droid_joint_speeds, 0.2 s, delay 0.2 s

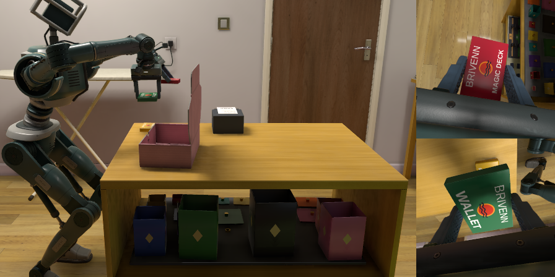R joints 118 46 -106 88 -60 88 -58, 491 -211 145, -2 23 -97, -99 -14 -1, 72. L joints 108 54 -91 123 -111 82 -110, 494 197 145, 64 1 -77, 0 -100 -1, 56. Torso joints 276. Base. Camera 906 -1852 483, -10 95 -29, 99 11 0

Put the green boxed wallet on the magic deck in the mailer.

[-0.01, 0.00, 0.00, -0.01, 0.00, 0.00, -0.01, 0.38, 0.00, -0.02, 0.00, -0.01, 0.00, 0.00, 0.00, 0.52, 0.000, -0.015, -0.037, 0.06]
